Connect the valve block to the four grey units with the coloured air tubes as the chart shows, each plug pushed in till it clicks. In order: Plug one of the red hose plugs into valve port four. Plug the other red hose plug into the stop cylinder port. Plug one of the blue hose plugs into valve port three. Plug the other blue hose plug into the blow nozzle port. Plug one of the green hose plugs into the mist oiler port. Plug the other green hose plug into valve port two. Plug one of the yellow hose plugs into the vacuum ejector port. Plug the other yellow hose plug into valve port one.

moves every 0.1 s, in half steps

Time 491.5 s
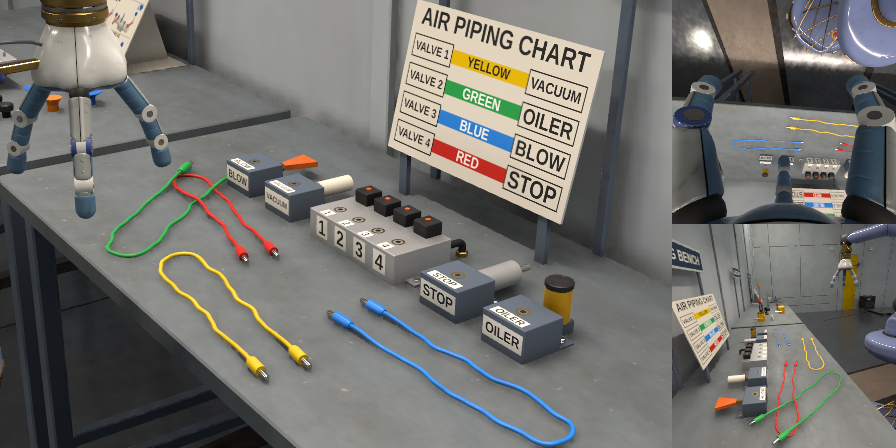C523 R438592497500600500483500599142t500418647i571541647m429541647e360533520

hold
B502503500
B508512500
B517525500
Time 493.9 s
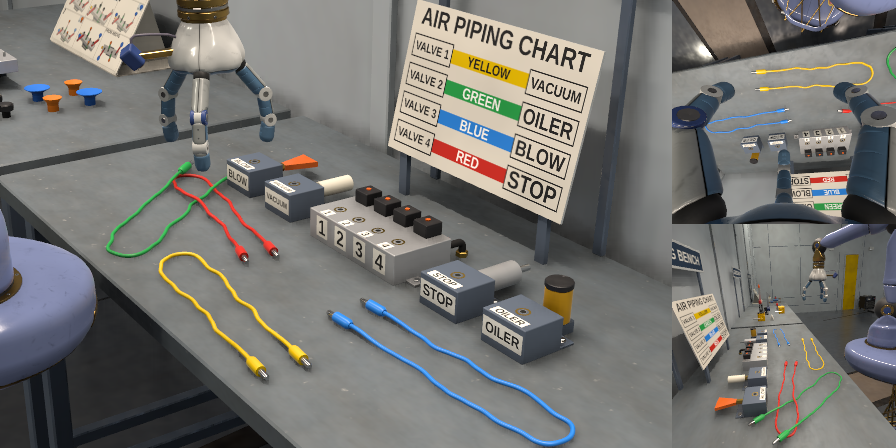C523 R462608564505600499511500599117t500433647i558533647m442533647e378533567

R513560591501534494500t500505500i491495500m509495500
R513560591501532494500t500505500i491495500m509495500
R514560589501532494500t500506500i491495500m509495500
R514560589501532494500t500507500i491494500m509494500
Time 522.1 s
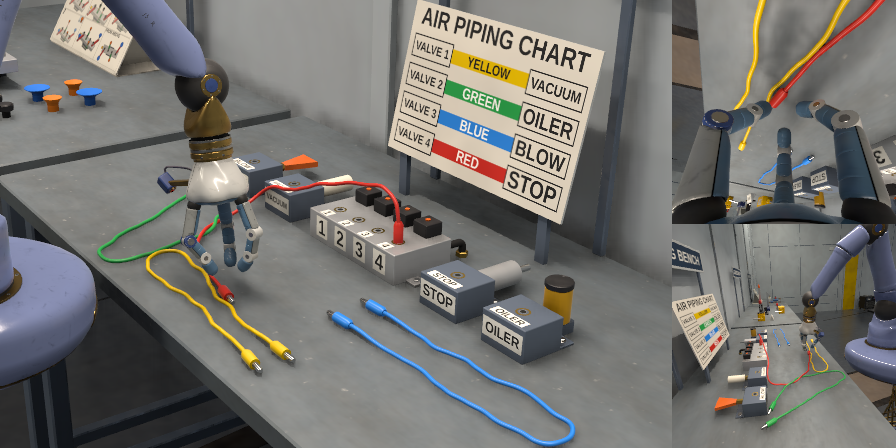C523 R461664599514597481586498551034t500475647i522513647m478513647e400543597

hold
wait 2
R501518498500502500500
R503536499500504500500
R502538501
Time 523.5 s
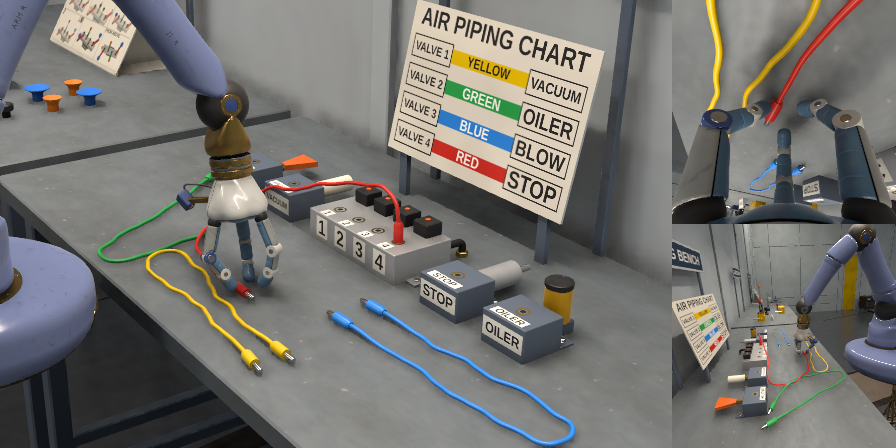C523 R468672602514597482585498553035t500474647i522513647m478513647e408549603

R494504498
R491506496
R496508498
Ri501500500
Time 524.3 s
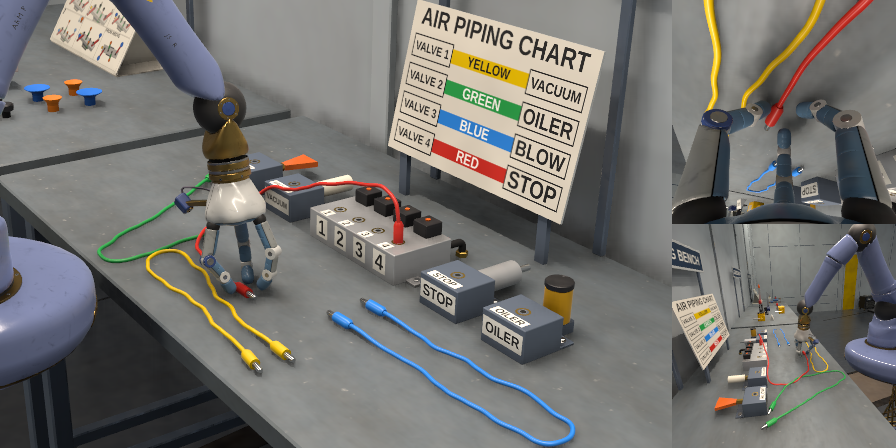C523 R467673602514597483584497554034t500474647i521513646m478513647e408549603

R497500497500486500500t500506500i498498501m505497500
R497500497497474501500
R499500497497480501500t500506500i497497501m504497500
R499502497500492500500t500506500i497497501m505497500
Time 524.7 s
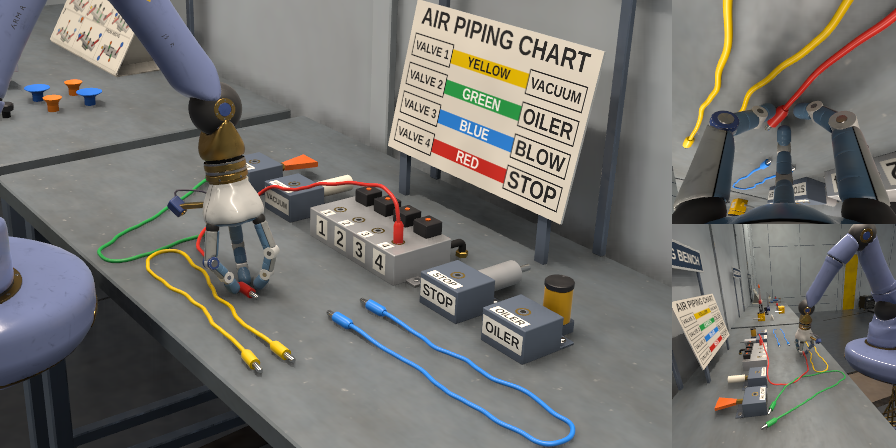C523 R467673601516597484576498565023t500481647i517510646m483510647e408548601

R500504500t500506500i496497501m505497500
R500506500t500506500i496497500m505497500
Rt500500499i496497500m501499499
R501506498t500508496i492495496m510494495
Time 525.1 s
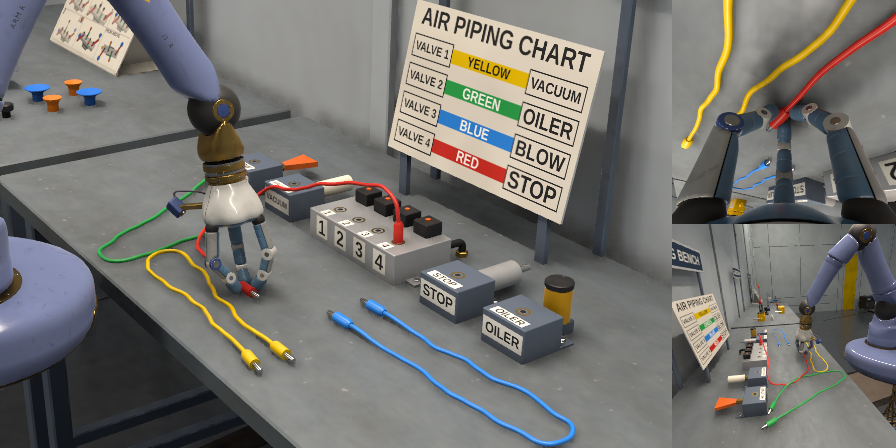C523 R467673601517597484576498565016t500484647i513508647m486509647e408548601

Rt500510495i491494495m511493494
Rt500511496i491494495m511493494
Rt500511496i491494495m510493495
Rt500512495i490493494m510492494
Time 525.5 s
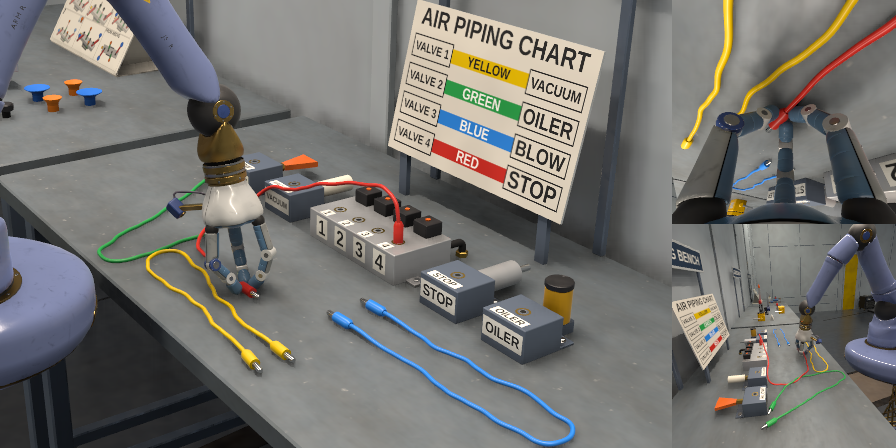C523 R467673601516597484576498565012t500485647i511508646m491509646e408548601

Ri489492494m511491494
Rt500513494i488491493m511490493
R502494501
R502480501t500515493i486490492m511489492
R500458500t500516492i486490491m511489491
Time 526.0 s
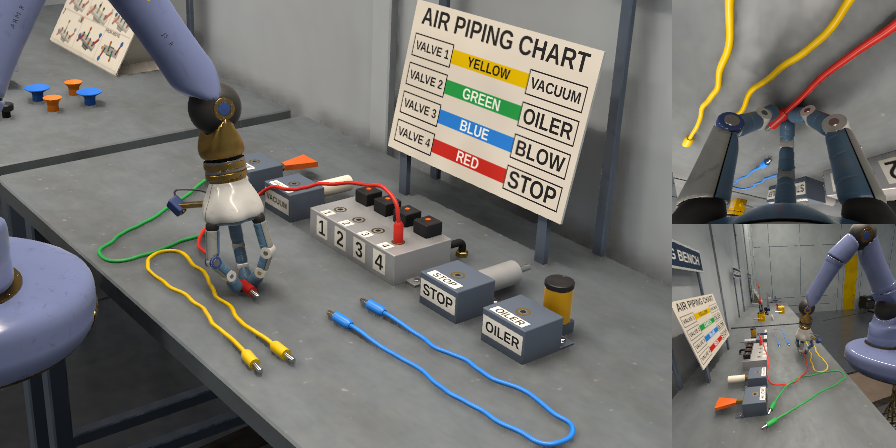C523 R467672601516597484576498565009t500485647i510508645m494508645e407547600

R500444500i486489490m512488490
R501458498t500518491i485489489m512488490
Ri484488489m513487490
Rt500519490i483488488m514487489
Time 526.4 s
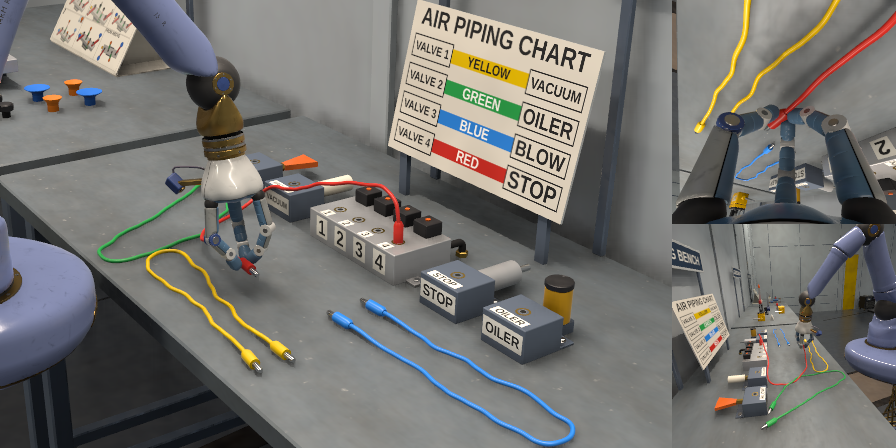C523 R467664601517597484576497565008t500485647i509508645m495508644e403543596

Rt500520489i483487487m514486488
Rt500521489i482486487m515485487
Rt500521488i481486486m516485486
R500514500t500522488i480485485
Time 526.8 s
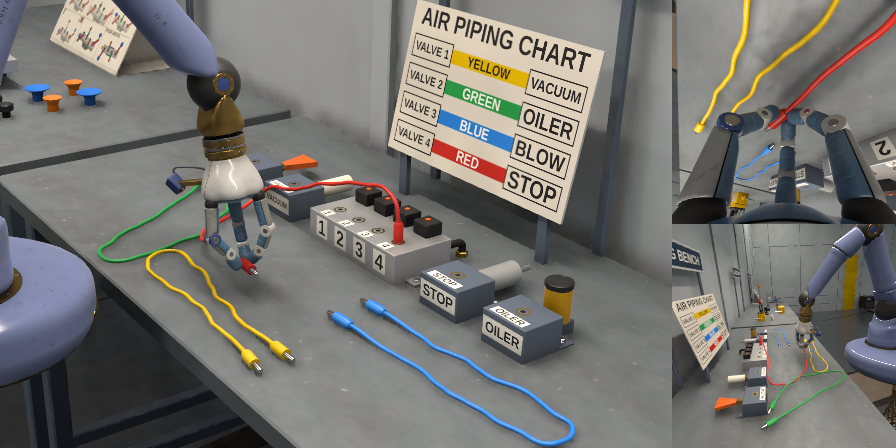C523 R467664601516597484576498565008t500485647i508508645m496509644e403543596

R500536500
R500546500t500521488i481486486
R500544500
R500532500t500522488i481486485
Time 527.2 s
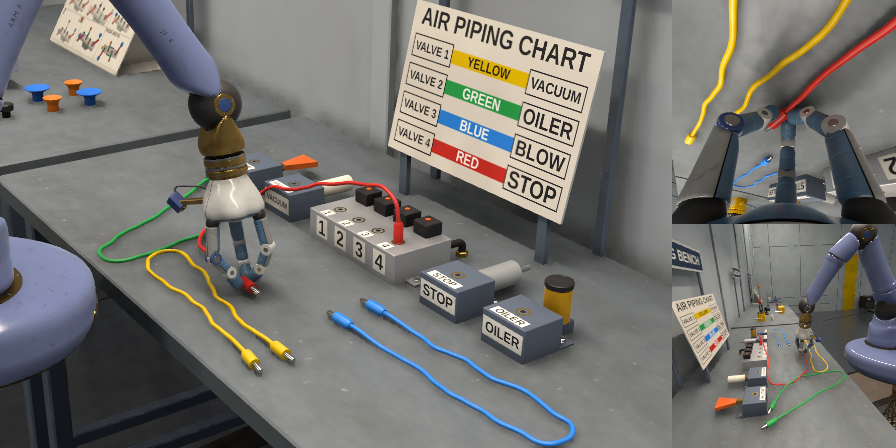C523 R467672601516597484576498565008t500485647i508508645m496509644e408547601

R500520500t500520489i482487487m514485487
R499512502i483487487m514486488
Rt500522488i481485485m516484486
R500502500t500524486i478484482m518483483
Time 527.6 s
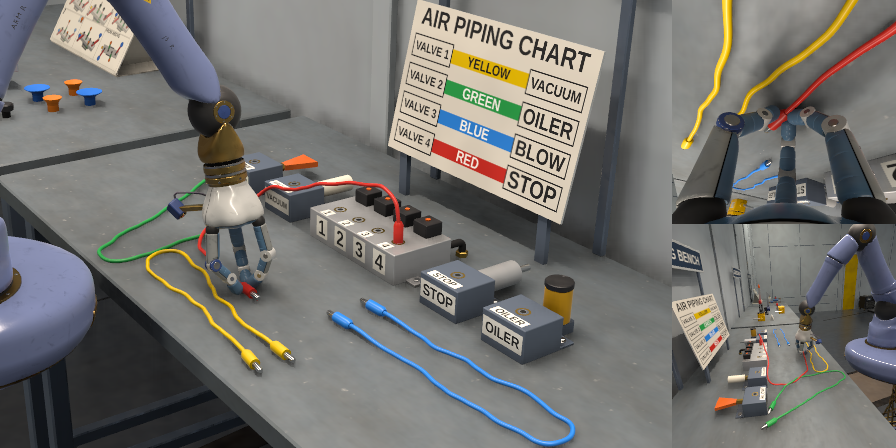C523 R467674601517597484576498565007t500486646i508508644m496509644e409548602

R500486500t500525485i477483481m520482481
R500462500m520482482
R500440500t500521488i481485486m516484486
R500450500t500519491i484487489m513486489
